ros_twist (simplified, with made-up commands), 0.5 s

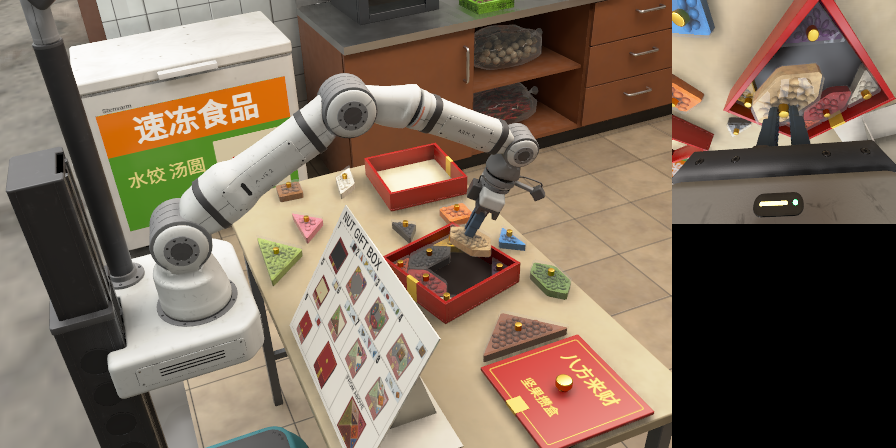R 666 -35 114, -34 20 -92, -49 -87 0, 13. Base. Camera 42 -1162 983, 23 81 -55, 94 -33 -9

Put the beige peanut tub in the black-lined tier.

twist: {linear: {x: 0.003, y: 0.004, z: -0.001}, angular: {x: -0.01, y: 0.01, z: 0.01}}
gripper: {position: 0.000}
cmd_vel: {linear: {x: 0.000, y: 0.000}, angular: {z: 0.000}}
